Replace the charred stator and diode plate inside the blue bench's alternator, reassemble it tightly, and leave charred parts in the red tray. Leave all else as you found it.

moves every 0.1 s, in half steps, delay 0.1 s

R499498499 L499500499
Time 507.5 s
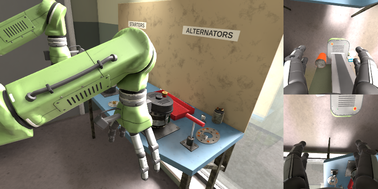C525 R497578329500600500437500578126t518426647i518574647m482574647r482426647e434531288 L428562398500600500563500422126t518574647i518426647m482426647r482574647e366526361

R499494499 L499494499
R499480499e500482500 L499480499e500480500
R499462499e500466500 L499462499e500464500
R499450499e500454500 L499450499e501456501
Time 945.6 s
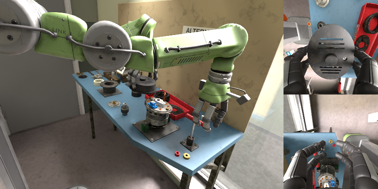C525 R557575358500600500419500441025t519480646i518520646m482521646r482480646e481513341 L507569432499600500582500558104t519561648i518441648m482441647r482561647e434528420

L572518433
L556542445
L530552470
L508546491
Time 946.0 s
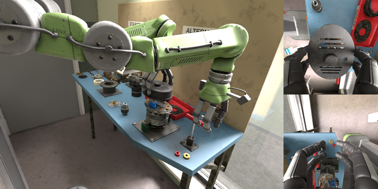C525 R557575358500600500419500441025t519480646i518520646m482521646r482480646e481513341 L523572417499600501582501557104t519561648i518441648m482441647r482561647e447522415

L496528502500500497500
hold
hold
hold
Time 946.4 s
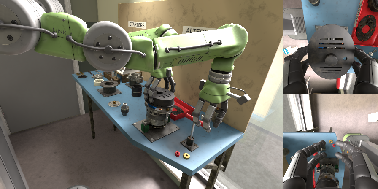C525 R557575358500600500419500441025t519480646i518520646m482521646r482480646e481513341 L524578416499600500582500557104t519561648i518441648m482441647r482561647e447523415

hold
hold
L496498502t499479501i501536499r501460499
L495498503
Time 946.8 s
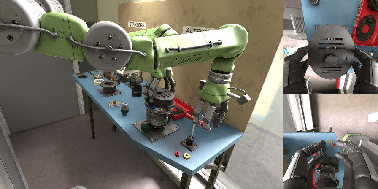C525 R557575358500600500419500441025t519480646i518520646m482521646r482480646e481513341 L524578416500600500582500557104t519561648i518441648m482441647r482561647e447523415

hold
hold
hold
L494504500
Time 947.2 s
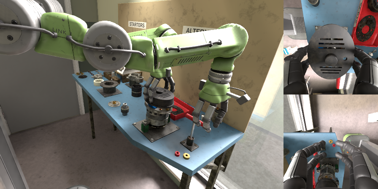C525 R557575358500600500419500441025t519480646i518520646m482521646r482480646e481513341 L524578416500600500582500557104t519561648i518441648m482441647r482561647e447523415

L494512500500502500500
L494518500
L497520500
L497522500
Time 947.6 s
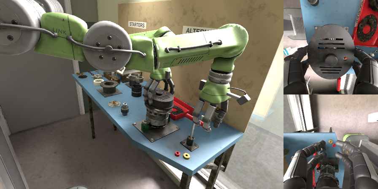C525 R557575358500600500419500441025t519480646i518520646m482521646r482480646e481513341 L524581417500600501582500557104t519561648i518441648m482441647r482561647e446523415

L497520500498500499500
L496518499
R497498500 L494518500
hold
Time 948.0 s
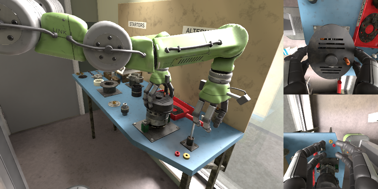C525 R557575358500600500419500441025t519480646i518520646m482521646r482480646e481513341 L524585417500600500582500557104t519561648i518441648m482441647r482561647e446524415

L494504500
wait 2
Rt499498500i500501500m500501500r500498500 Lt500489502i500518502m500519502r500479502
L494502500t500501500i500500501m500500501r500500501
L494500500i500499500m500499500r500501500
Lt500501500i500499500m500499500r500501500
